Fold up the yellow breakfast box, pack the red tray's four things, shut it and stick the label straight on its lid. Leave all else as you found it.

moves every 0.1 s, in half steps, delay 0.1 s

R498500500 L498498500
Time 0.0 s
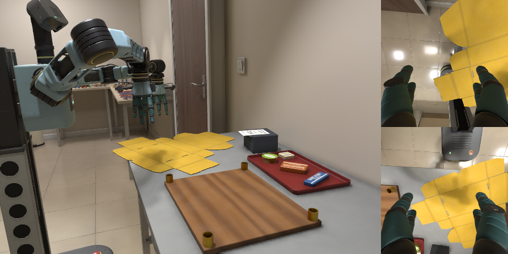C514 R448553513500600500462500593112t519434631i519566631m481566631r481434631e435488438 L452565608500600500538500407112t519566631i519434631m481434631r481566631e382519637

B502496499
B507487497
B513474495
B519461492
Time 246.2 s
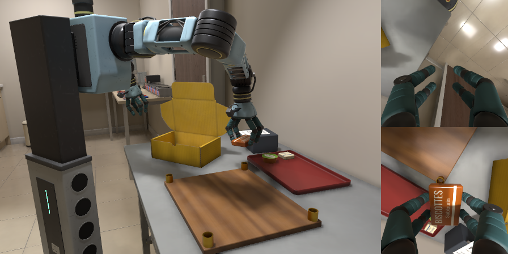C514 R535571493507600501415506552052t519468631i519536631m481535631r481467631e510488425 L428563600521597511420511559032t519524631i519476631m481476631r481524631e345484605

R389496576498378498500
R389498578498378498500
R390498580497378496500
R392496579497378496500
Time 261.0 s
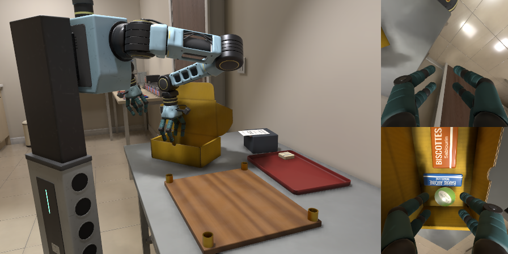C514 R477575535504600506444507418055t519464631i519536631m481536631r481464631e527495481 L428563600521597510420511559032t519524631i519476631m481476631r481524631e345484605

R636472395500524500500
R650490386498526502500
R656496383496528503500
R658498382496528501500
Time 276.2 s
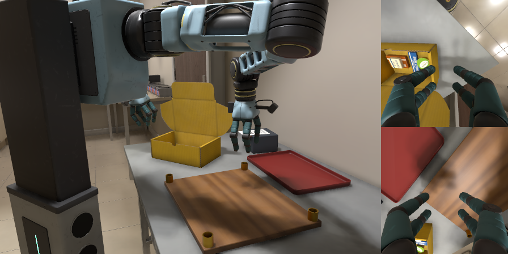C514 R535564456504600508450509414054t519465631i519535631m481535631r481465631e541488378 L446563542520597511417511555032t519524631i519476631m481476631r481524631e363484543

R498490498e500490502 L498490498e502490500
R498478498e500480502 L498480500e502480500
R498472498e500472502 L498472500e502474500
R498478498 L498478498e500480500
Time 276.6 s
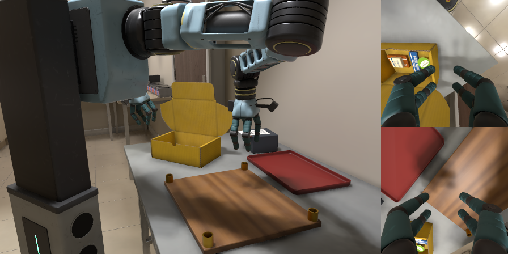C514 R535561456504600508450509414054t519465631i519535631m481535631r481465631e541486378 L446561542520597511417511555032t519524631i519476631m481476631r481524631e363482543

Le500490500
hold
hold
hold
R485472536504502497500t500509500i500490500m500490500r500509500 L504500501
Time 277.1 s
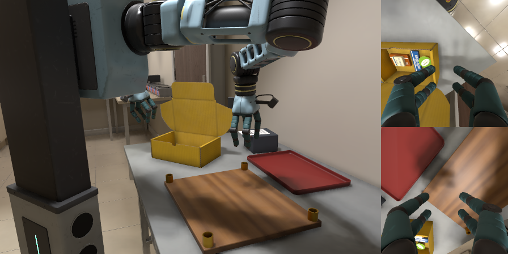C514 R535560456504600508450509414054t519465631i519535631m481535631r481465631e541485378 L446559541520597511417511555032t519524631i519476631m481476631r481524631e363481543

R468448572505502497500t500502500i500496500m500496500r500504500 L511504504
R449424602507504494500t500506500i500491499m500491499r500509499 L517508505
R435412611507504496500t500505500i500494500m500495500r500505500 L520510508
R425406605509504496500t500505500m500495500 L520510508
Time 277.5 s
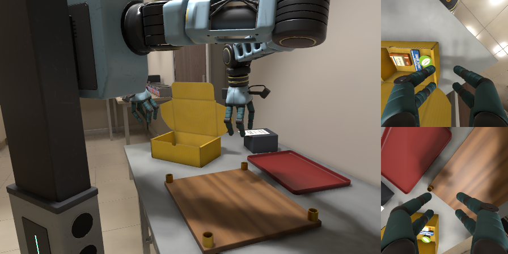C514 R529551468507599510449512415039t519471631i519527631m481527631r481473631e547484390 L448561542520597511417510555032t519524631i519476631m481476631r481524631e365481544

R417404594509504496500t500505500i500497500r500503500e529462625 L520508506
R414404589511504494500i500495499m500495499r500505499 L519506504
R416406589509504494500t499500500i500499500m500499500r500500501 L519506504502502500500
R421410596509502496500t500501500r500500501 L519510504
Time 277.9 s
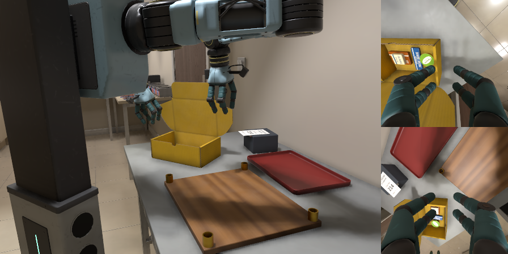C514 R517536483510598515447518417031t519476631i519523631m481523631r481477631e551478410 L451562543520597511417510555032t519524631i519476631m481476631r481524631e369482545

R428416607507502496500 L519512502
R434428617t500501500 L518514498
R440438626506502499500e463458638 L517516494
R445448634 L516518491
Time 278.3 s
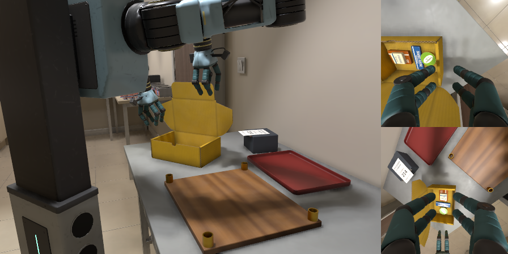C514 R507525500512598517447521418031t519476631i519523631m481524631r481475632e549471432 L454564544520597512418510556032t519524631i519476631m481476631r481524631e373483546

R451454639 L516522489
R453458642 L516522487
R455462642 L516524487
R458472635 L516530487
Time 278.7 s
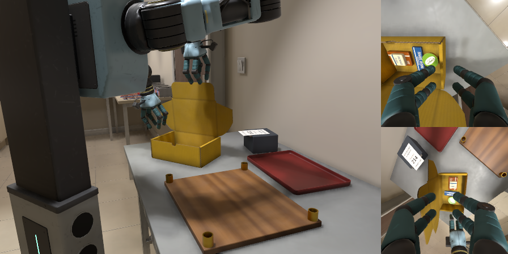C514 R500518522512598517446521418031t518476631i519524631m481524631r481475632e539467451 L457567542520597512418510556032t519524631i519476631m481476631r481524631e376484546

R464486622 L514540487
R477514588 L510554490
R490540553e469518537 L505566493
R503560526e488524519 L503576493
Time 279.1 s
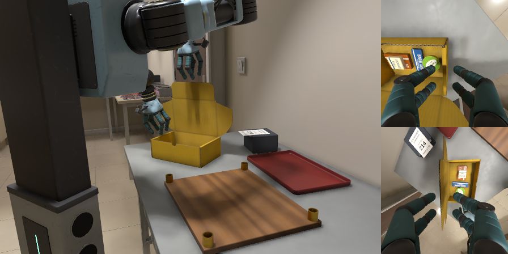C514 R495518538512598517447521418031t518476631i519524631m481524631r481475632e529468463 L459575541520597512418510556032t519524631i519476631m481476631r481524631e380488546

R509566513e498526509 L501576496e526532497
R507550505 L501558496e518528496
Le512516498
hold
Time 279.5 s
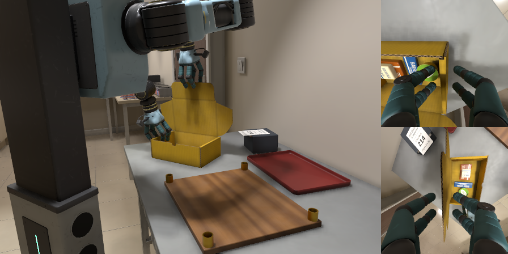C514 R496526540512598518447522418031t518476631i519524631m481524631r481475632e529471464 L459585541520597512418510556032t519524631i519476631m481476631r481524631e383493546

hold
hold
hold
hold
hold
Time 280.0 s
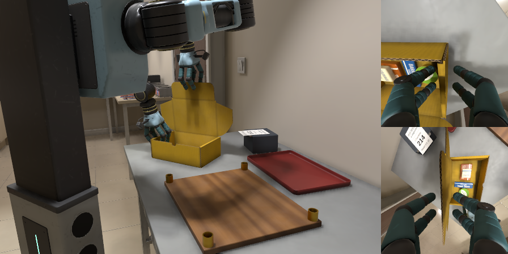C514 R496527540512598519447522418031t518476631i519524631m481524631r481475632e529471464 L459586541520597512418510556032t519524631i519476631m481476631r481524631e383493546

R502500498
hold
R501500496
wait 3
Rt500505500i500495500m500495500r500506499 Lt500495500i500506500m500505500r500495500
hold
Ri500495500r500506500 Lt500495500i500506500m500505500r500495500
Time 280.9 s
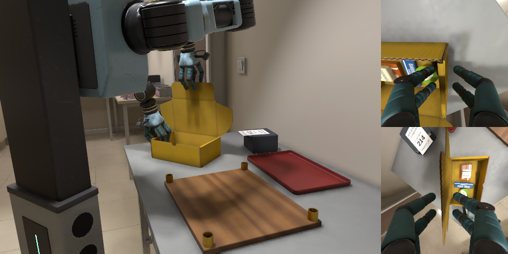C514 R496527540512598519447522418027t518479631i519522631m481522631r481478631e529471464 L459585541520597512418510556027t519521631i519478631m481478631r481522631e383493546

Rt500504500i500495500m500495500r500505500 Lt500495500i500506500m500505500r500495500
Rt500504500i500495500m500495500r500505500 Lt500495500i500506500m500505500r500495500
Rt500504500i500495500r500505500 Lt500495500i500506500m500505500r500495500
Rt500504500i500495500m500495500r500505500 Lt500495500i500506500m500505500r500495500
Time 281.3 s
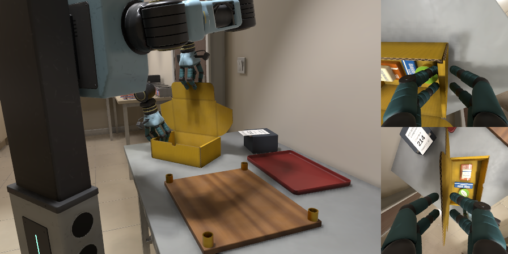C514 R496527540512598519447522418016t518484631i519516631m481516631r481484631e529471464 L459585541520597512418510556014t519515631i519485631m481483631r481516631e383493546

Rt500504500i500495500m500495500r500505500 Lt500495500i500506500m500505500r500495500
Rt500504500i500495500r500505500 Lt500495500i500506500m500505500r500495500
Rt500504500i500495500m500495500r500505500 Lt500501500i500501499m500505500r500495500
R500498498t500504500i500495500m500495500r500505500 Lt500498499i500505498m500502499r500497499
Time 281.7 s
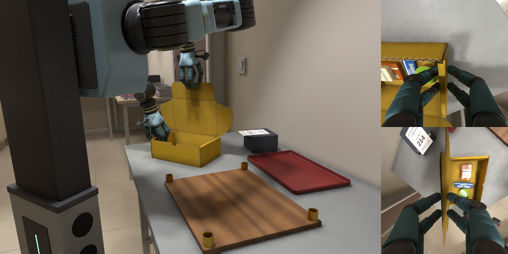C514 R496527540512598519447522418005t518489631i519510631m481511631r481489631e529471464 L459585541520597512418510556007t519511632i519488632m481488631r481512631e383493546

Rt500504500i500495500m500495500r500505500 Lt500494497i500511495m500508496r500492496
Rt500505500i500499500m500495500r500501500 Lt500489495i500517492m500514493r500486493
Rt500502499i500496498m500497498r500504498 Lt500489495i500518491m500515492r500484492
Rt500505497i500489495m500491495r500511495 Lm500515493
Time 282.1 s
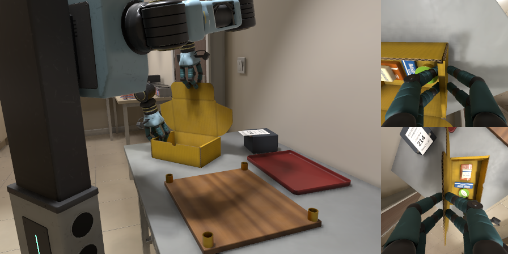C514 R496527540512598519447522418000t518492631i519507631m481508631r481493631e529471464 L459586541520597512418510556004t519510630i519490631m481490630r481510631e383493546

Rt500509495i500483492m500485492r500516492
Ri500483491m500484492r500517491 Li500517492
Lt500490496
Rr500516492
Ri500485492
hold
hold
hold
R499498496500498500500
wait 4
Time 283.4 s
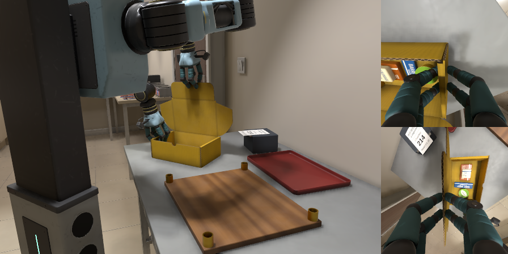C514 R496527540512598519447522418000t518493630i519507631m481507631r481493631e529471464 L459586541520597512418510556004t519510630i519490631m481490630r481511631e383493546

R490504482507500494500
R478508464514500491500
R469512449520500488500
R466514442523500485500
R468516445527500482500
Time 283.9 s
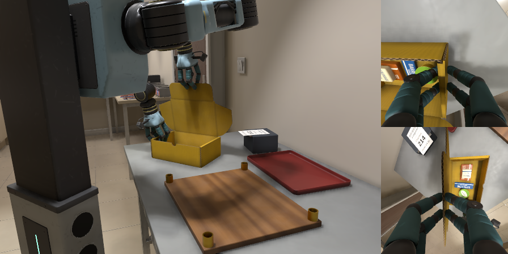C514 R493528536516595525448530420000t518492630i519506631m481507631r481493631e532470461 L459586541520597512418510556004t519510630i519490631m481490630r481511631e383493546

R472518453531500480500
R476518462534500477500
R481518469538500474500e495490503
R488518480540500474500
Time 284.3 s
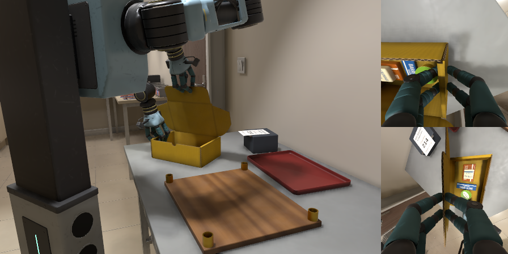C514 R489530529526587541452548427000t518492630i519506631m481507630r481493631e533469460 L459586541520597512418510556004t519510630i519490631m481490630r481511631e383493546

R494520489541500473500
R500520498541500473500
R505522505543500473500
R509524513543500473500
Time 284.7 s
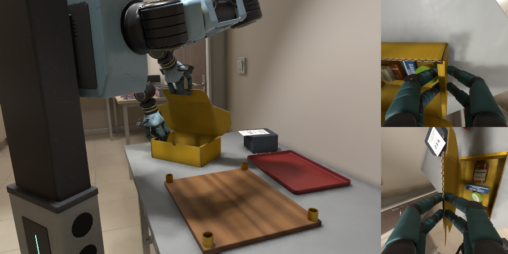C514 R488532528538572558461569440000t518492630i519506631m481507630r481493631e531469462 L459585541520597512418510556004t519510630i519490631m481490630r481511631e383493546

R514526518543500471500
R511530516543500471500
R509534513541500471500
R506538507536500476500
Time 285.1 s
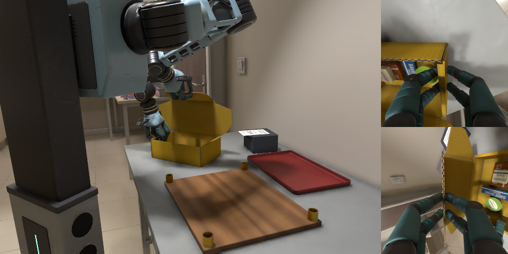C514 R490535530547551572472586458000t518492630i519506631m481507630r481493631e527473467 L459585541520597512418510556004t519510630i519490631m481490630r481511631e383493546

R503542504527500482500
R502534502518500488500
R502522502
hold
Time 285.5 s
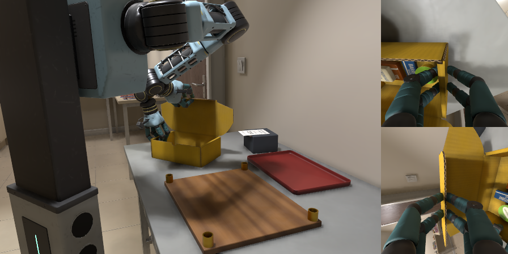C514 R490540531550535579480594471000t518493630i519507631m481507631r481493631e523478470 L459585541520597512418510556004t519510630i519490631m481490630r481511631e383493546

R502506502500500498500
hold
hold
hold
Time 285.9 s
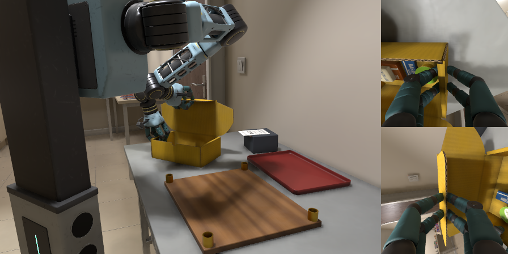C514 R490541531550534580481594472000t518493630i519507631m481507631r481493631e523478471 L459585541520597512418510556004t519510630i519490631m481490630r481511631e383493546

hold
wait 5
R502508502
R501514504
R501516504
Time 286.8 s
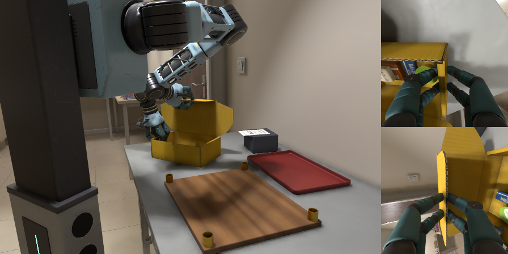C514 R490541531550534580481594472000t518493630i519507631m481507631r481493631e522479471 L459585541520597512418510556004t519510630i519490631m481490630r481511631e383493546

hold
hold
hold
hold
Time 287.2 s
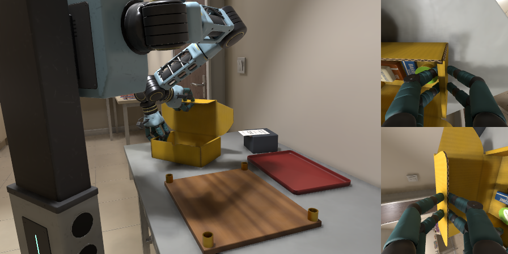C514 R490543531551533580481594472000t518493630i519507631m481508631r481493631e522480471 L459585541520597512418510556004t519510630i519490631m481490630r481511631e383493546

R500500502496500501500
R500480502491500504500
R502460502482500510500
R503450504471500516500i500483491m500483491
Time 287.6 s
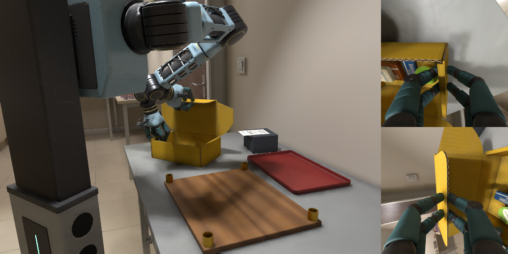C514 R491541531550537578480593469000t518493630i519507631m481508631r481493631e524478470 L459586541520597512418510556004t519510630i519490631m481490630r481511631e383493546

R506452507464500522500
R506460509458500525500 L500498498500500500500
R506464509457500527500e528460466
R506468509457500527500e524464469
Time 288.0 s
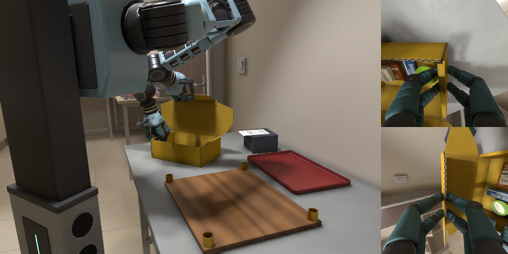C514 R491535533544558569469582451000t518493630i519507631m481507631r481493631e529471464 L459586541520597512418510556004t519510630i519490631m481490630r481511631e383493546

R506468509459500527500 Lt500491497r500484492
R503476505469500520500
hold
hold
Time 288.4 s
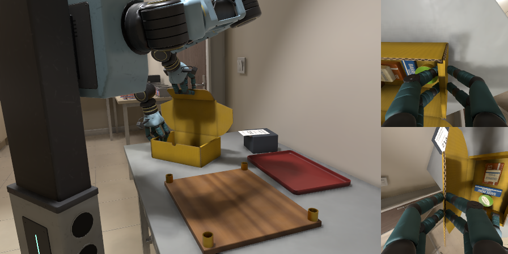C514 R492531534536574556460567438000t518493630i519507631m481507631r481493631e531467461 L459586541520597512418510556004t519510631i519490631m481490630r481510631e383493546

R500496498
hold
hold
hold
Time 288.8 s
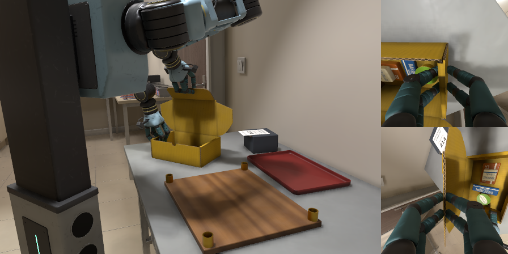C514 R492531534536575556459566437000t518493630i519507631m481507631r481493631e532467461 L459586541520597512418510556004t519510631i519490631m481490630r481510631e383493546

Rt500506497i500486493m500487493r500513493 Lt500492497i500515494m500512495r500486494
Rt500503499i500494498m500494498r500506498 Lt500497499i500506498m500505498r500494498
Rt500499500i500501500m500501500r500499500 L497498496t500501500i500499500m500499500r500501500
Rt500497500i500503500m500503500r500497500 L497498496500498500500t500503500i500497500m500497500r500503500
Rt500495500i500505500m500505500r500496500 Lt500505500i500496500m500496500r500505500
R497496496t500485500i500516499m500515499r500485499 L498494498t500513500i500487499m500487500r500513500
R491480484498500500500m500514500r500485500 L498472498t500511500m500489500r500511500
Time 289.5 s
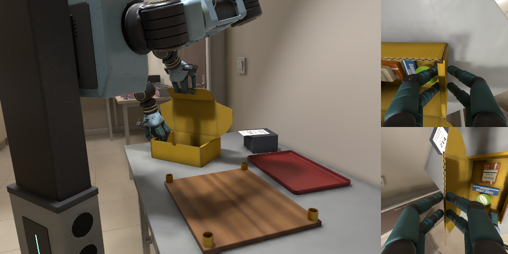C514 R492531534536575556460566437006t518488630i519511631m481511631r481489631e532467461 L459585541520597512417510555012t519515631i519486632m481486631r481515631e383493546

R481462469498500502500i500511500r500489500 L500444498t500507500i500492499m500492500
R477446458496500503500 L500422498i500497500r500503500
R479442447495500503500t500499501r500498500 L496412499e480452504
R504458432489500506500 L485418507e472454502
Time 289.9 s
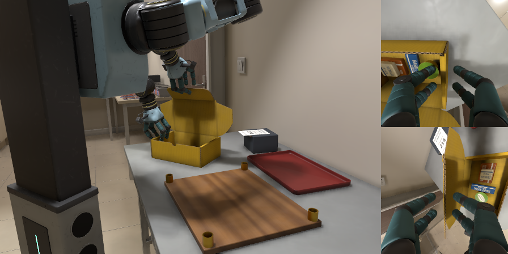C514 R489526530535576555459565436031t518476630i519524631m481523631r481477631e532463459 L459577541520597512417510555031t519524631i519476631m481476631r481524631e380489546

R538478415482500510500 L471430516e457462499
R568500403477500515500 L460446524e444474495
R587516395475500517500 L453456528e439480492
R596524391473500518500 L449464531e439482490
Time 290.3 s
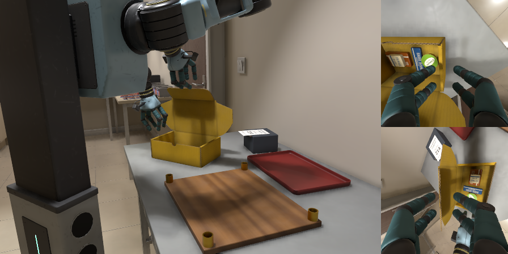C514 R494522518531582548456557431032t518476631i519524631m481524631r481476631e541463446 L454567544520597512417510555031t519524631i519476631m481476631r481524631e372483546

R600528390471500518500 L447464531502506500500
R599530402472498524500 L449456531504528497500
R594532420476498531500 L453446530509554494500
R579532449481496537500 L465438528513582491500
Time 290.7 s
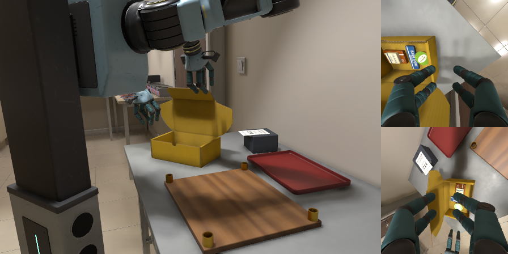C514 R509527502521591537451542423031t518476631i519524631m481524631r481476631e550468423 L447561548522597511421511561031t519524631i519476631m481476631r481524631e361481543

R565530477488496539500 L478434523518602490500
R553528497494496540500 L486432519520614488500
R547526509496496540500 L491432516520622488500
R545524511498496539500 L491432516520624486500
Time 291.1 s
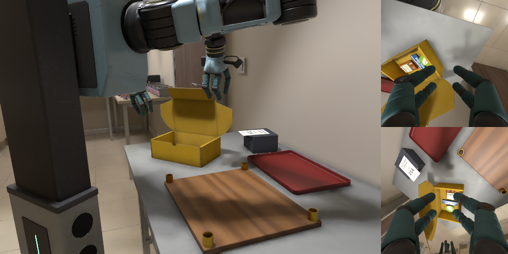C514 R519531498501595530446526420031t518476631i519524631m481524631r481476631e551474411 L443551552531595505462507592031t519524631i519476631m481476631r481524631e352479539

R546522513498496539500 L495432517520624486500e486490491
R548516527500496539500 L506430527520618486500e504486501
R552506547499496535500 L522428540518608488500e529482514
R554486577501498524500 L547430562514578491500e565480530
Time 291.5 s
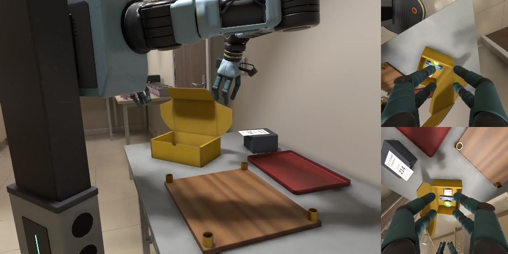C514 R526535501480594528444513418031t518476631i519524631m481524631r481476631e551477411 L443541555537592492525498597031t519524631i519476631m481476631r481524631e351477538

R551478598 L568444576509548494500e589482537
R530498596501500506500 L574482564e591492535
R510526580 L568520541e579502527
R495534548 L544534516
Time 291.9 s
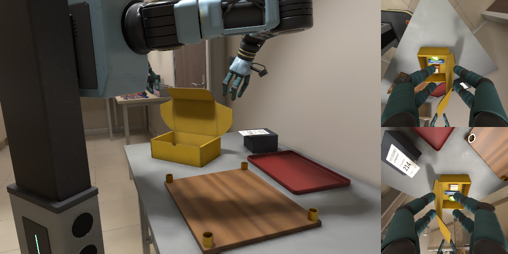C514 R533534514471592528444507417031t518476631i519524631m481524631r481476631e551477424 L453533565537592486550493586031t519524631i519476631m481476631r481524631e363475543

hold
hold
hold
hold
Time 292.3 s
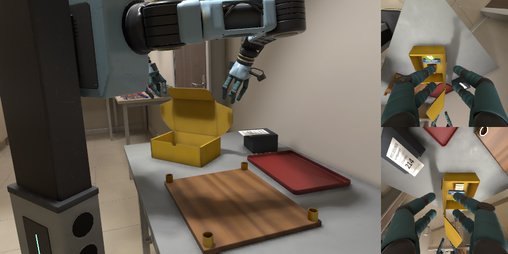C514 R532537519471592528444508418031t518476631i519524631m481524631r481476631e550478427 L457537567537592486551492586031t519524631i519476631m481476631r481524631e366476544

hold
L500500500
hold
R498498498
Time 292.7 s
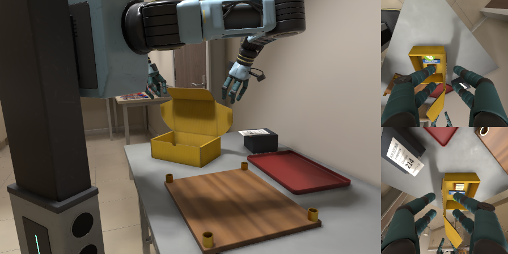C514 R532538519471592528444508418031t518476631i519524631m481524631r481476631e550478427 L457538567537592486551492586031t519524631i519476631m481476631r481524631e366476544

hold
hold
R488532511500498500500t500506500i500495500m500495500r500505500e496508521 L511532496500502500500t500495500i500505500m500505500r500495500
R480560520500494500500e493514534 L525560493500506500500
R476574523t500506500i500495500m500495500r500505500 L529572490t500495500i500505500r500495500
